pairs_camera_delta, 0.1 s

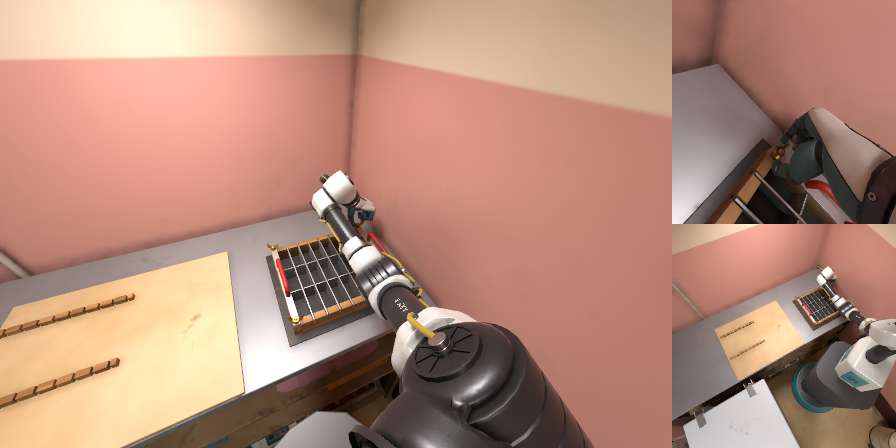R 80 -5 874, -2 77 64, 78 -38 49, 17, tips 14 25 124, 15 69 125, 7 44 72, -10 41 63, -21 39 56. Base. Head -45 38. Camera 629, 2 -77 -64

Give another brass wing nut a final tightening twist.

position x=+1 y=-9 z=-7 rotation rx=+0.1 ry=+0.0 rz=+0.0 grip=-1 thumb thumb_x=+0 thumb_y=+0 thumb_z=+0 index index_x=+0 index_y=-1 index_z=+0 middle middle_x=+0 middle_y=+0 middle_z=+1 ring ring_x=+0 ring_y=+0 ring_z=+2 little little_x=+0 little_y=+0 little_z=+3 | base forward=+0 left=+0 turn_left=+0.0
